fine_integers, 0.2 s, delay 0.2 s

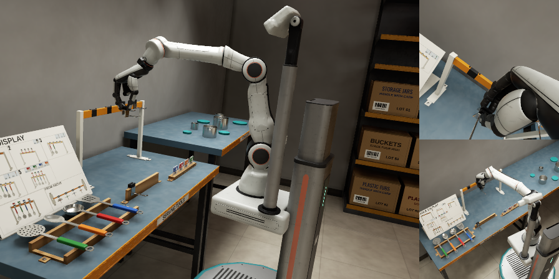R 629 227 344, -1 -1 -100, 99 16 -1, 11, tips 21 50 176, 34 82 178, 9 82 178, -14 60 80, -31 60 72. Base. Camera -424 1429 595, 45 -86 -23, -87 -48 10
62901,22720,34371,-20287,-23945,210,1054,2146,5006,17637,3379,8223,17794,864,8158,17828,-1397,5998,7955,-3118,5970,7235,0,0,0

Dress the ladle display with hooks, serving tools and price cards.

70470,21412,38218,-20346,-23976,168,0,2334,6858,17054,3180,7380,17537,833,7136,17425,-1413,6029,7918,-3066,5967,7234,-3,3,0
